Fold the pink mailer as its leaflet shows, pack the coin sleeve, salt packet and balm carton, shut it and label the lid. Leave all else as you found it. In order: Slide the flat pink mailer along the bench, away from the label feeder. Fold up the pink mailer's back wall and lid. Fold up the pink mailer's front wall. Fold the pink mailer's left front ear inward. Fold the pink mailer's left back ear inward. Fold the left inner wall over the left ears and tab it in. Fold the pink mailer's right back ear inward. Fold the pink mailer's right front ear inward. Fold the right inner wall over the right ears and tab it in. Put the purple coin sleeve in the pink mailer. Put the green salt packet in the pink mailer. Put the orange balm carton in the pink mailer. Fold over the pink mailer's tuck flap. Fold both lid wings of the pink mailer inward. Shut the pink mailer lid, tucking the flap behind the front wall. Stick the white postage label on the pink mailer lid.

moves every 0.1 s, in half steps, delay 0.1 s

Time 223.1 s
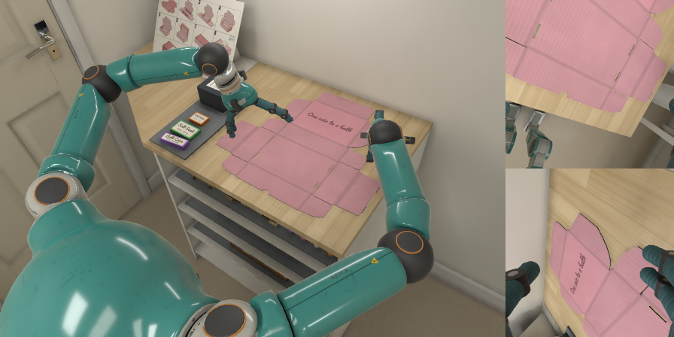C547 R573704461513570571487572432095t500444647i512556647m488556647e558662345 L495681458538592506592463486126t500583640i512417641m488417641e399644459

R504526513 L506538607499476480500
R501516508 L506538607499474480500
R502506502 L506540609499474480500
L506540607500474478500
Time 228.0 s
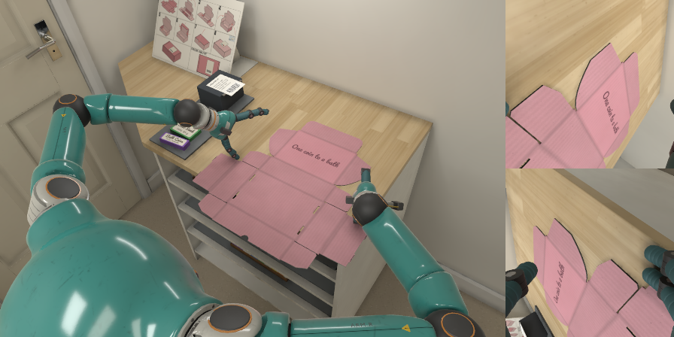C547 R560717422512569571489572432100t500441646i512558647m488559646e567662308 L484713482563569534562428532126t500584640i512416641m488417641e372663458

Li500501500
R501506496i500506499m500505500 L502504502i500501501
R502492498 L506492521501502496500
R494478499496496497500m500504500 L509482540502506490500
R447470489484480485500i500501500m500501500 L508480538503512482500m500500501
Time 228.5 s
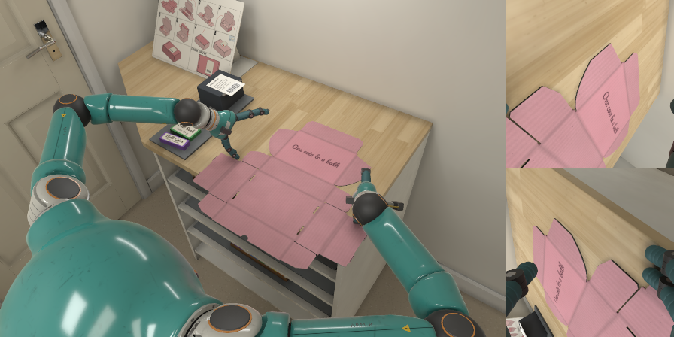C547 R560717421512569571488572432103t500441646i512561646m488561647e567661308 L485713484564569533561428532126t500584640i512417641m488415640e373663458

R397474474471464471500i500496501m500497500 L504488521504518478500m500502501
R372490468464454463500i500495501m500496500 L502492513506522477500m500503502
R372506468464454463500e493482574 L502494513506522475500
R381514469467458466500m500498500e487486585 L502496513504520476500
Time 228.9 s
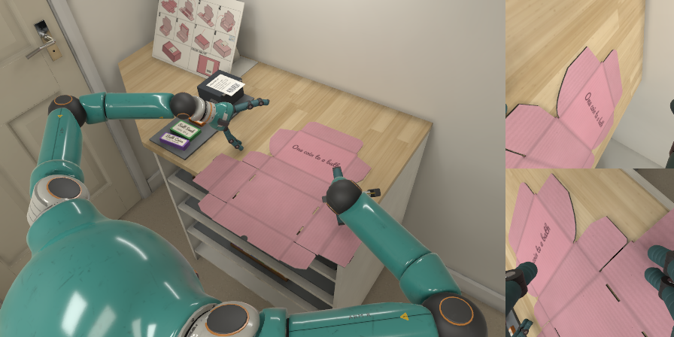C547 R541712417511579560518558420102t500441645i512560646m488560646e567657314 L486709489577558526554419523126t500584640i512417641m488416641e369663457

R393516471471462469500e480490590 L502496513503518480500e489512496
R399516474473462469500i500499500e473492599 L504490513505516481500e491536494
R395522474471462469500e460496613 L504498511505516481500
R391522473471462469500e444496622 L504494513506518479500
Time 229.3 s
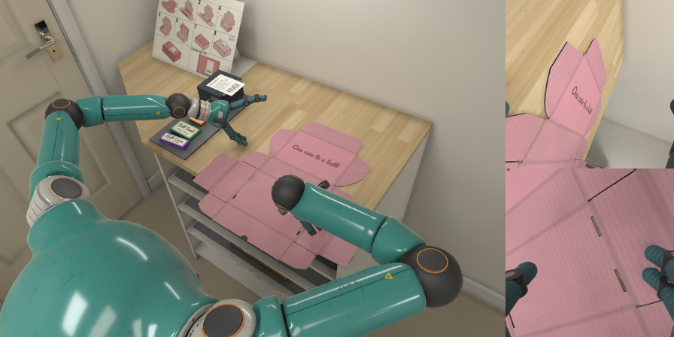C547 R517715410516588545553531421101t500441646i512559647m488559646e563654334 L487708492588544517542410513126t500584640i512417641m488417641e366667456

R383530472471458469500e423500631 L504494513506520479500
R385538470473460469500 L504494515506520477500
R428540481483474481500 L504494515506520475500
R475538494 L509496518508520477500
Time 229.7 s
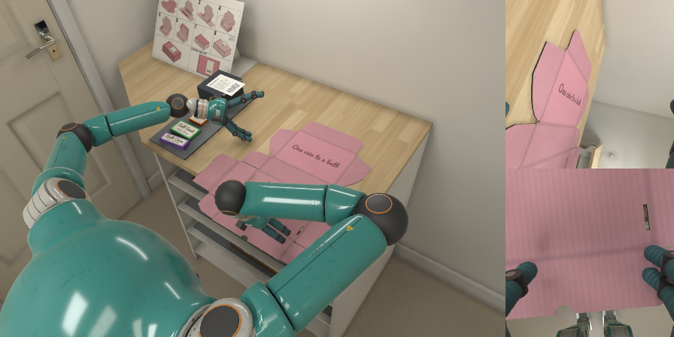C547 R493722404526591532579499438100t500441646i512558647m488559646e547655361 L488706494596529505528404505126t500584640i512417641m488417641e367686453

R500534498 L530498526507514483500
R502528500 L553504532504508490500
R500518500 L562506517499506492500
Rt500501500 L560506496500506490500
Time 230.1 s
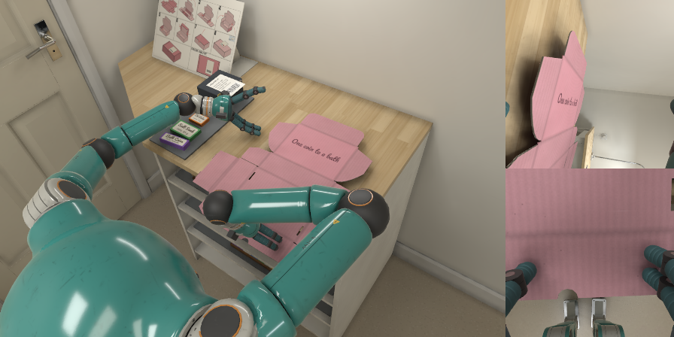C547 R489729403527591531581496442101t500440645i512558647m488559646e544659365 L494705499599515495515401499126t500584640i512417641m488417641e381697452

L557506486500506488500
R500498500 L555502487498504487500
R501482504503500496500 L534502492499502492500
R507464509505500493500
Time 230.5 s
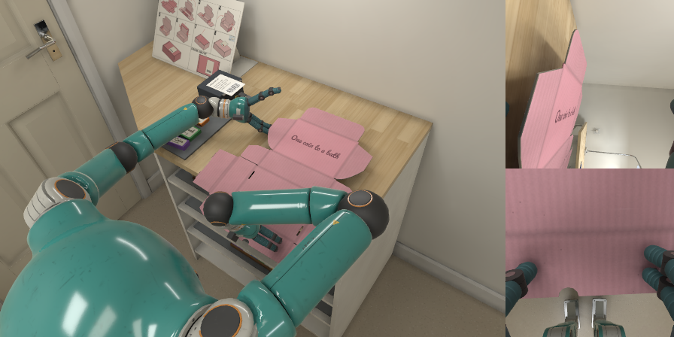C547 R489730403527591531581496442100t500441645i512558647m488559646e544660365 L507706497599507490507400500126t500584640i512417641m488417641e395701450

R516462525515500486500 L500500500
R528472539524498480500 Lm500501500
R534484549528498477500
R536496551528498477500e486496512
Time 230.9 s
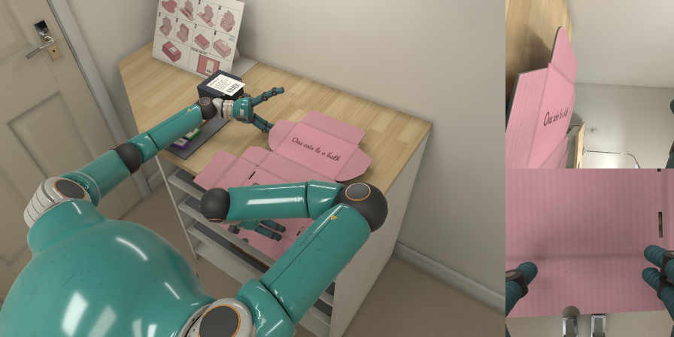C547 R493722408536584540581494442100t500441645i512558647m488559646e543655366 L508706497599505490505400499126t500584640i512417641m488417641e397701450

R533508546528498477500e485504514
R526518537528498477500e483514517
R516528523524498480500e476516522
R507534509519498485500e471510525
